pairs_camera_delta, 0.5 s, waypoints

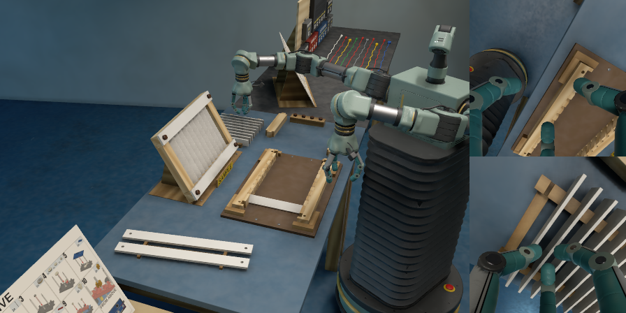R 35 -211 2359, 2 86 51, -30 49 -82, 17, tips 0 -17 147, 14 9 146, -14 9 147. L 327 56 1620, 0 87 50, -79 30 -53, 68, tips 0 42 147, 37 -21 146, -36 -21 146. Base. Camera 1886, 0 -87 -50

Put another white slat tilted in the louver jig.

R: position x=-1 y=+29 z=+32 rotation rx=-0.4 ry=+2.7 rz=+2.4 grip=+1 thumb thumb_x=+0 thumb_y=+0 thumb_z=+0 index index_x=+0 index_y=+0 index_z=+0 middle middle_x=+0 middle_y=+0 middle_z=+0 | L: position x=+0 y=+0 z=+0 thumb thumb_x=+0 thumb_y=-1 thumb_z=+0 index index_x=+0 index_y=+0 index_z=+0 middle middle_x=+0 middle_y=+0 middle_z=+0 | base forward=+0 left=+0 turn_left=+0.0
